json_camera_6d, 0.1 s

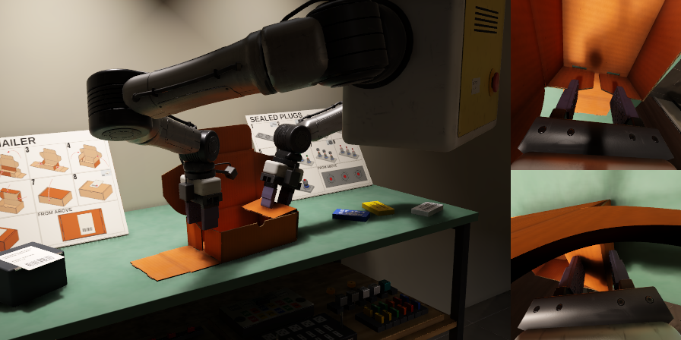R 50 87 1316, -25 97 -1, 75 20 62, 41. L -121 115 1192, 3 98 21, 62 15 -77, 53. Base. Camera 442, -2 -98 -21
{"right": {"position": [0.050, 0.087, 1.316], "rotation": [-0.605, -0.153, 0.782, 0.754, 0.204, 0.624], "gripper": 0.041}, "left": {"position": [-0.121, 0.115, 1.192], "rotation": [0.783, -0.149, 0.603, 0.621, 0.145, -0.770], "gripper": 0.053}, "base": [0.000, 0.000, 0.000]}

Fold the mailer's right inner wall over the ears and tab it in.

{"right": {"position": [0.046, 0.100, 1.315], "rotation": [-0.605, -0.151, 0.781, 0.785, 0.050, 0.618], "gripper": 0.039}, "left": {"position": [-0.120, 0.125, 1.190], "rotation": [0.784, -0.146, 0.604, 0.620, 0.139, -0.772], "gripper": 0.054}, "base": [0.000, 0.000, 0.000]}
